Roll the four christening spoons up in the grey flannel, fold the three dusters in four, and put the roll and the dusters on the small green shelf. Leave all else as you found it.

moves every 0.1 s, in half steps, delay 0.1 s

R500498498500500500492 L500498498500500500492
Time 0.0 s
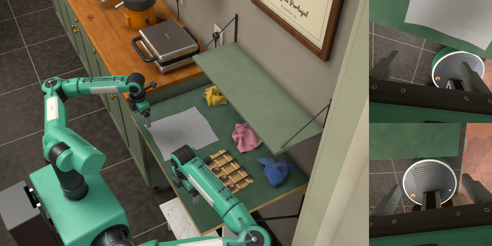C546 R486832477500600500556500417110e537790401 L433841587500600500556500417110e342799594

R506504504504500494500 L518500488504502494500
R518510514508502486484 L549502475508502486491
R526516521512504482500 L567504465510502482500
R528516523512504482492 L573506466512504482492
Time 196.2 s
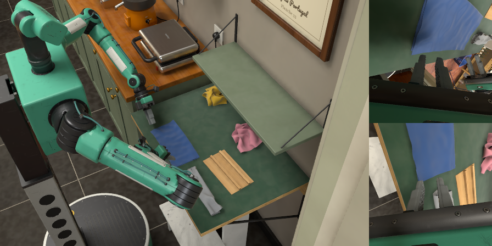C546 R468861539552574542567434535023e484782446 L443861599531572438547431445022e369770685

R502490502486478510500 L496490500512498502500e524468501
R506492504484474512503 L496490498514498502503e522476498
R510492508482472512500 L494490498516500502500e516484498
R512490510482472514503 L494490498518498502503e512490498
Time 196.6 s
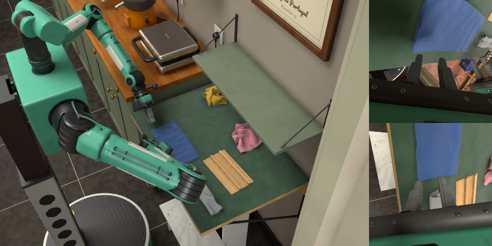C546 R469859540539582542563443553029e488774446 L443859599531578445549438439028e373764686

R514490512484474514500e520448518 L494490498516498500500e508496496
R514492514482472512503e516460518 L494492498516498500504
R514492516482472512500e517458530 L492494496516498502500
R518492518484472514503e517454536 L494492496516498502503
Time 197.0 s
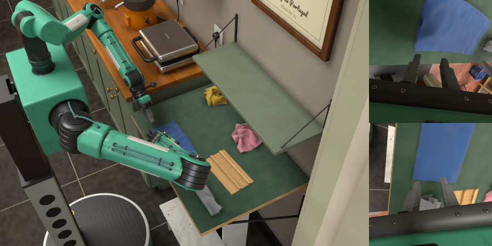C546 R472857543522590537555457572035e492763450 L442857599531584456550446432035e374764685

R520494518484474512500e515462536 L494492498516500500500
R518494520482474512503e513476538 L492494498516500500503
R518494522482472514500e511482540 L492494496516498502500
R518494522484472514503e511482542 L494494496516498502503
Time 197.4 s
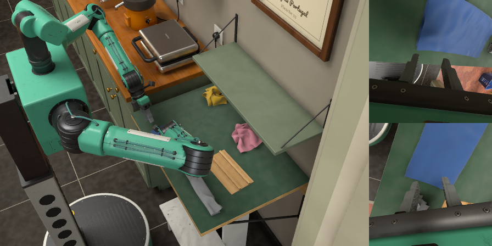C546 R476856548507596528542472586041e495755457 L440856598530589467551455427041e376764684

R516496522484472512500e511484550 L494496496516498502500
R516496522482472512504e511482556 L494496498518498502503
R513494524482472512500 L496496498518498500500
R511496524484472512500 L494498498516500500503
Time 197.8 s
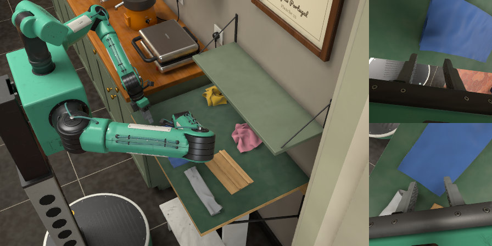C546 R481855553493599515524487596048e497751468 L440855598529593479553466423047e380765683

R509496524484474512500 L496498498516500502500
R508498522486474512500 L500498498516500502500
R503502526490470510500 L506500486516502502500
R499506532496468506503 L515506476516504502500
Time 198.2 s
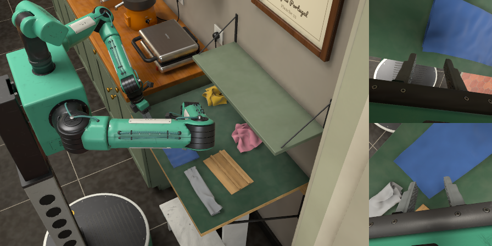C546 R483855559482598501504500600048e498751480 L440855598528595490554476419050e386766680

R495512542500466504500e495518558 L529512459518508504500e581506448
R491518546500466506500e493522566 L541518445518508504500e594508432
R487522552500466506500 L551522433518508502500e596518418
R487524556500468504500 L556524429518508502500e590522410
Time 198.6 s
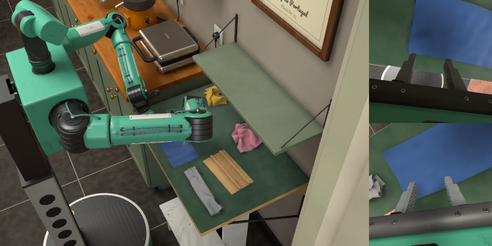C546 R482859569478597495478501598051e497755492 L448858588525597501550488414050e403767669

R483524560500468504500 L558524423516508504500e584522400
R483522556500470504500 L554524425514506504500e572520402
R487516534500480502500 L533514453510504500500
R496504510 L510502484
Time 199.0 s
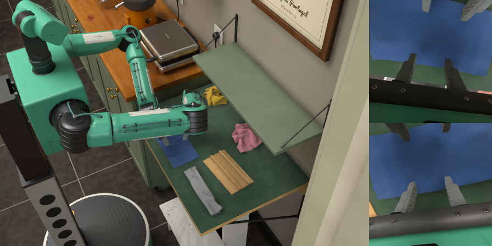C546 R479864581476597489456500590051e493762507 L460864572522597512545500411050e421772648

hold
hold
hold
hold
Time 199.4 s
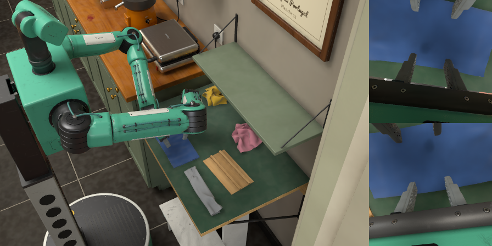C546 R479864581477597489455500589051e492763509 L460864572523597512545500411050e423773645

hold
L500500502
hold
L498498500
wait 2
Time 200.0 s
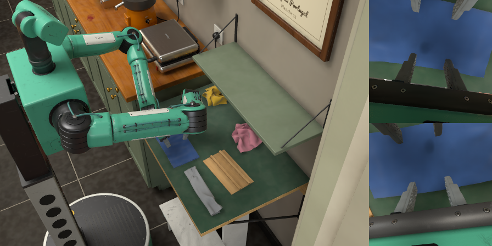C546 R479864581477597489455500589051e492763509 L460864572523597512545500411050e422773645

R500512498 L498512498
R500526496 L496526496
R498528496 L496528496
R500520498 L496522498
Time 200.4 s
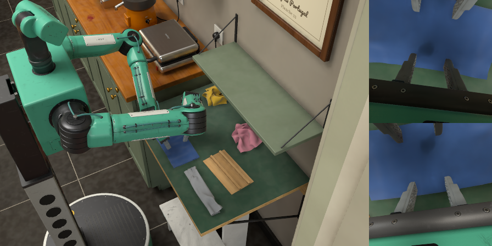C546 R479868581477597489455500589051e492765509 L460868571523597512545500411050e422775645

R498516498 L498516500500500500500
R498512498 L498514500
R498510498500500500497 L498510498
R498506500 L498506500
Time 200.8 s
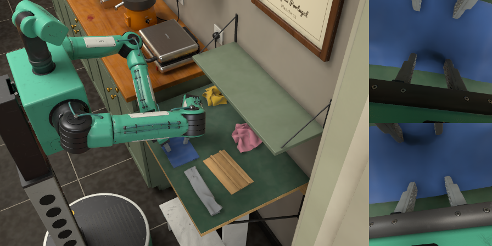C546 R480872581477597489455500589051e491768510 L460872571523597512545501411050e422778644

R498502500 L498502500
hold
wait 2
R498502498500500500503
hold
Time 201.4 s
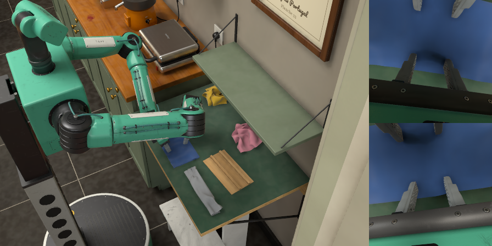C546 R480872581477597489455500589048e491769510 L460872571523597512545500411050e422778643

hold
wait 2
R498502500500500500491 L498502500500500500492
hold
R498502498500500500490
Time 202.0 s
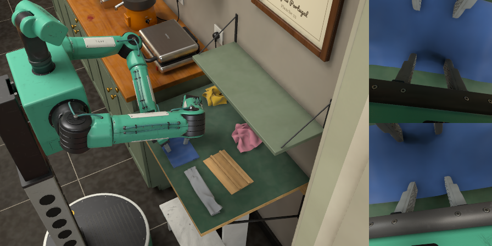C546 R480872581477597489455500589050e491769510 L460872571523596512545500411049e422778643

hold
hold
hold
R498502500500500500495
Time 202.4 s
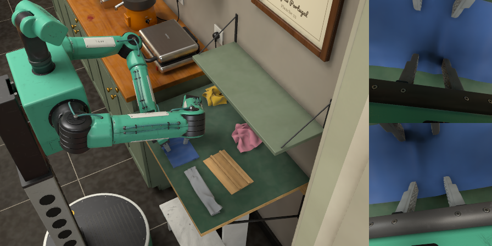C546 R480872581477597489455500589041e491769509 L460872571523596512545500411042e422778643

hold
hold
R498502498500500500493 L498502500500500500492
hold
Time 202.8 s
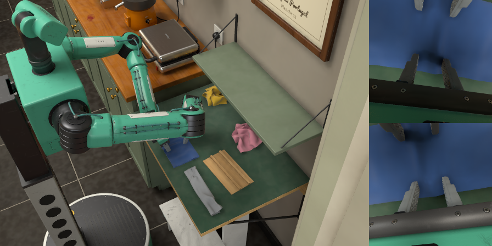C546 R480872581477597489455499589042e491769510 L460872571523596512545500411041e422778643

hold
hold
R498502498498500500492 L498502502500500502493
hold
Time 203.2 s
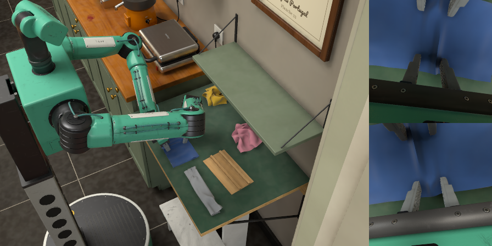C546 R480872581477597489455500589028e491769509 L460872571523597512545500411028e422778643

hold
hold
R498502498500500500493 L498502502500500500492
hold
hold
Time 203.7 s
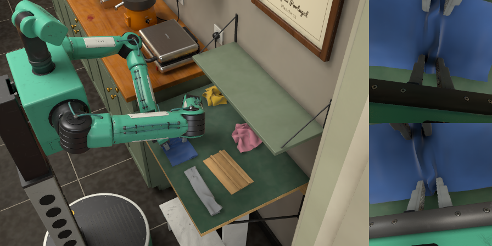C546 R480872581476596488455500590021e491769510 L460872571523597512545500411020e421778644

hold
R498502498500500498492 L498502500502498500493
hold
R498502498500500500500 L498502500500500500500
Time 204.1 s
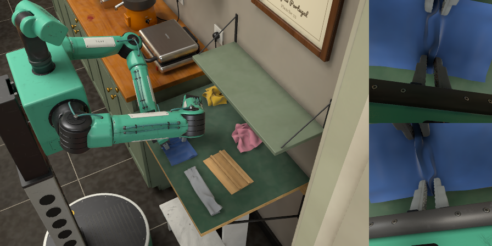C546 R480872581477597488455500590014e491769510 L460872571523597512545501411014e422778643

hold
R498502498500500500494 L498502500500500500494
hold
hold
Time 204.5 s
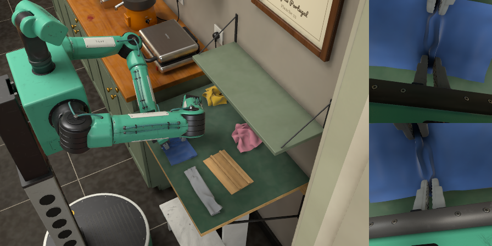C546 R480872581477597489455500590007e491769510 L460872571523597512545500411011e422778643

hold
L498502500500500500494
hold
L498502502500500500495
L498502502500500500495
L498502500500500500495
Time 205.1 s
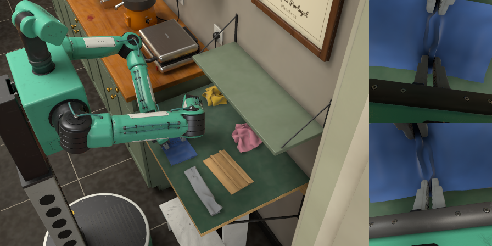C546 R480872581477597489455500590007e491769510 L460872571523597512545500410010e422778643

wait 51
R496492498 L496490500
R496482496 L496480500e504484502
R498474498500500500495 L496474500
R496472498 L494474498
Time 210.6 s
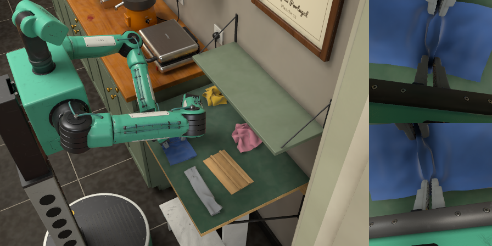C546 R479870581477597488455500590006e491767509 L460870571523597512545500411010e422777644

R496470498e504482500 L496472498
R496472498e504480504 L496472498
R496474498 L496474498
R498476500 L496476498
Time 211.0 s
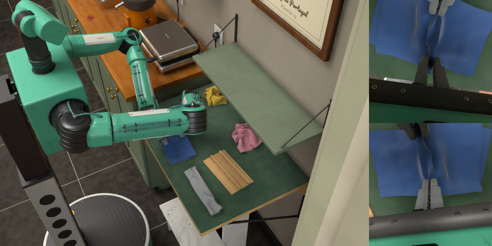C546 R479864580477597488455500589002e493763508 L459864571523597512545500411010e422773645

R498484500 L498484498
L498494500
hold
hold
R498504500 L498508500
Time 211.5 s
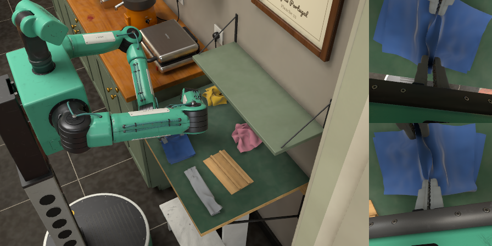C546 R479862580476597489455500589002e493761507 L459861571523597512545500411010e422772646

R498510500 L498518500
R498512500 L500520502
R500512500 L500516502500500500510
R500508500 L500512502496500504503e500502500
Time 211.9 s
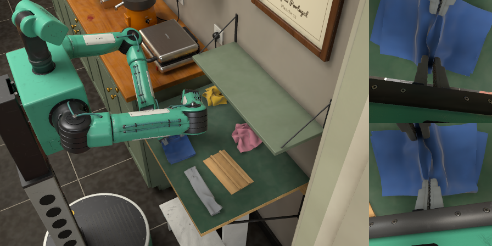C546 R479864580476596488455500590002e493762508 L460865571523597512545500411010e422774645

R498504500 L500508502494500508510
R498502500 L502504502494500510500
R500502500 L502504502492500510520
R500502500 L502506504492500510500
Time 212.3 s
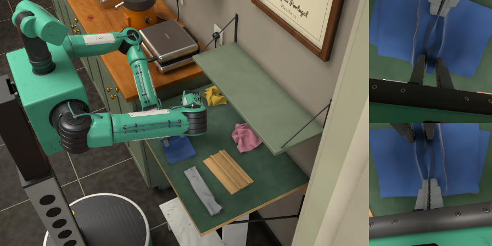C546 R479865580477597488455500589002e493764508 L460867572517598508545499411025e422774646

R498502500 L500508504492500510505
R498502500 L500508502
R498502498 L502510502
L500512502
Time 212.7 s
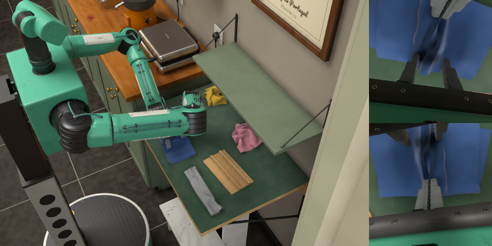C546 R479866581477597488455500590002e492764508 L461869573512599503545498411041e420775647

L500512502
R498500500 L500510500
L498510500
L498508500
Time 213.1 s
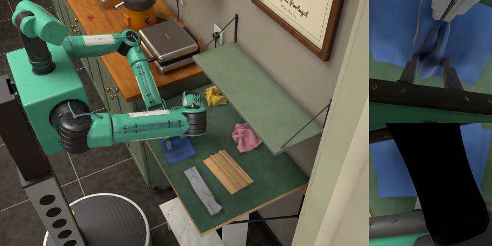C546 R479867580477597488455500589002e492765508 L461872573512599503545498411041e420777647

L498506500
hold
R498498500
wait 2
L498506500500500500490
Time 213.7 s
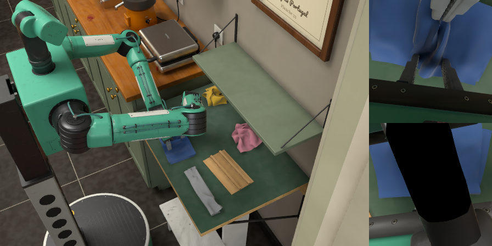C546 R479867580477597489455500589002e492765508 L461872573512599504545498411041e420777647

L498506500500500500490
hold
hold
L498504498498500498492
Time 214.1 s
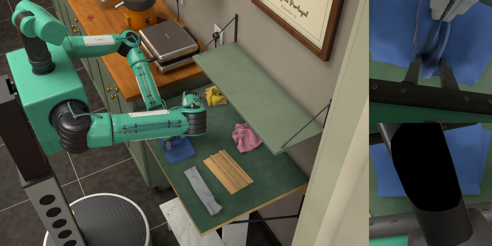C546 R479867581477597488455500589002e492765508 L461872573511599504545499410032e420777646

hold
hold
hold
L498504500500500500490
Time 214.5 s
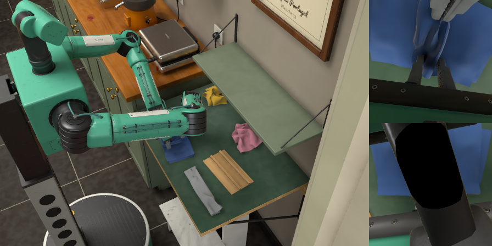C546 R479867581477597488455500589002e492765508 L461873573512599504544498410024e420778646

L498504500500500500490
hold
hold
L498504500498500500494
hold
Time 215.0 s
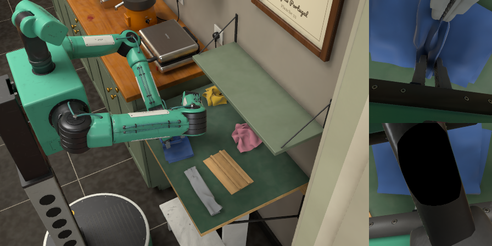C546 R479866581477597488455500589002e492765508 L461873573512599504544498410015e420777646

hold
hold
L496504500502498500495
L496504500502498500495
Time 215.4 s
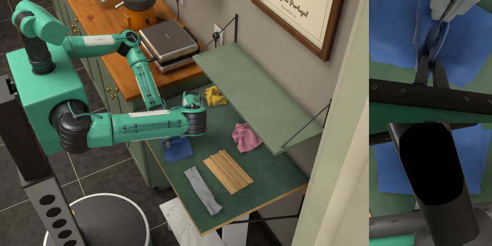C546 R479866580477597489455500590002e492765508 L461872573512599503544498410009e420778647

L496504500500500500500
hold
hold
L496504500500500500490
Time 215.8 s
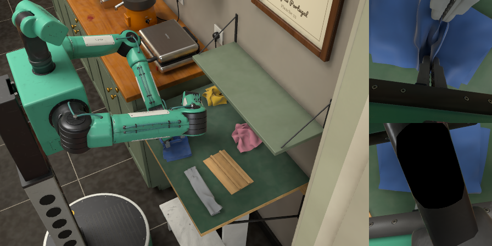C546 R479867581477597488455500589002e492765508 L461873573512599504545498411004e420778647

hold
hold
L494492500e504490500
L494480500
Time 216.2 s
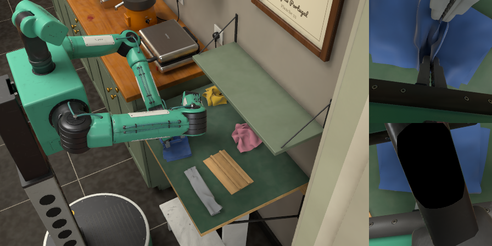C546 R479867581477597488455500589002e492765508 L461872573512599503545498411004e420778647

R498494500 L494472498
R498492498 L494470498
R498490498 L494470498504500496500
R496488498 L496470496506500492500
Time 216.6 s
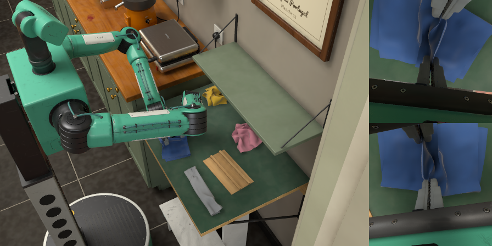C546 R479866580476597488455500589002e492764508 L460867573512599504545498411004e420774648

R496482498 L494472494508500490500
R494478498e502486504 L494474494508498490500
R492474496 L494474494508498490500
R492474496 L492476494506500490500
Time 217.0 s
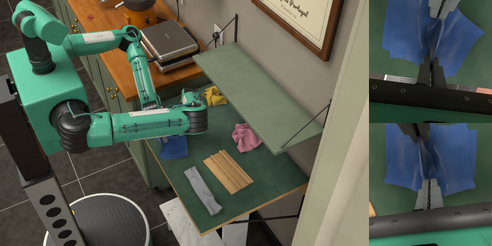C546 R478862580476596488455500589002e493762507 L460861572519598510545500411004e422771647

R496482498 L494484496504500494500
hold
hold
hold
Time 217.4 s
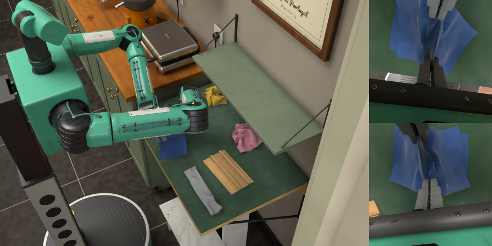C546 R477859580476596488455500589002e494759506 L459859571523597512545501411004e423770646

hold
R496468500 L494468498e504478504
R494440500 L492440498e506460508
R494434500 L494434500
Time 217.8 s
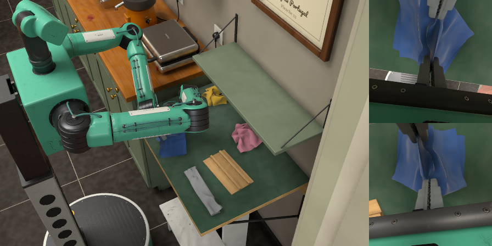C546 R477854580476596489455500590002e494758506 L459854571523597512545500411004e423768647

R496442502500502500500 L496442500500502500500
R500446502500510498500e504466492 L496446504500512500500
R500450500500520498500e504466490 L496450508500522500500
R500454498500526500500 L494456514500526500500
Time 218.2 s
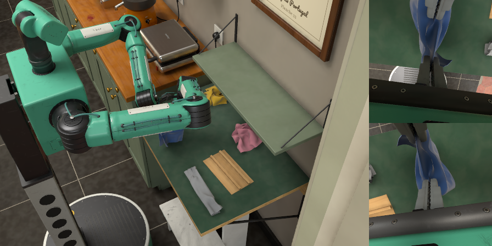C546 R476842580477597490460500592002e495750503 L458842572524597510539500408004e423760650

R502460498500528500500 L494460518500526500500
R502468498500528500500 L496468520500526500500
R500478500500526500500 L496478520502526500500
R502488502502528500500 L498488522504526500500
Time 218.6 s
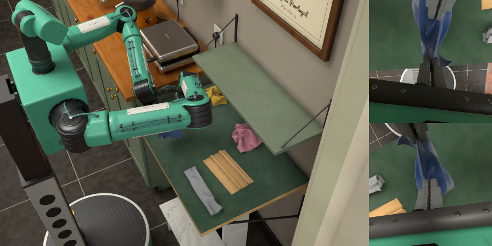C546 R477835580475597495480500598002e497744499 L458834576525597505520500402004e419752656

R504496502504526498500e502496486 L498496520504526500500e486480520
R502498502506526498500 L500498522504526498500e486478518
R502498502506526498500 L502498522504528498500
R504498504506526498500 L503498524506528500500
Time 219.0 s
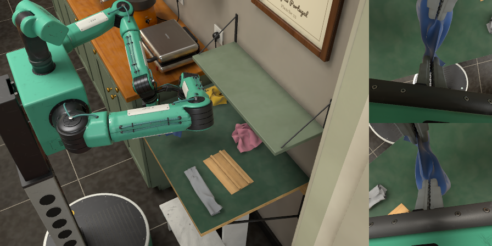C546 R478834581475597503501497600002e497743495 L458833581527596503500503400004e416747660

R504500506504526498500 L505500526506526500500
R504500508504526498500 L507498526506526498500
R504498508506526500500e500494494 L509498526506526498500
R506498508506528500500e500494492 L511498526504526498500e486484514
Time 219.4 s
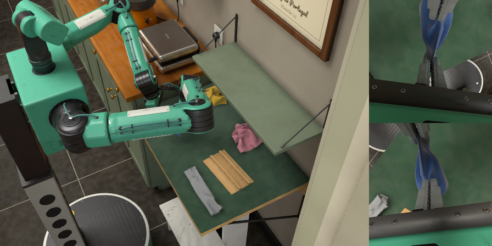C546 R479834582477597511520493598002e498743492 L460834586528596502480508402004e413744663

R506498508506528498500 L511498528504526498500e484480516
R504498510506526498500 L511496528506526498500
R506500510506526498500 L511500526506526498500
R508498510506526498500 L513498524506526498500
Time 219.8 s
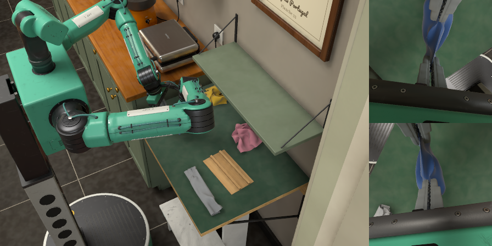C546 R481834584481596520540489591002e498741490 L463834593529596500461512409004e409740666

R506498510506526496500 L515498526506526498500
R508498510506526494500 L515498526506526494500
R508498512508524492500 L515498526508524492500
R510500512510524490500 L519500526510524490500
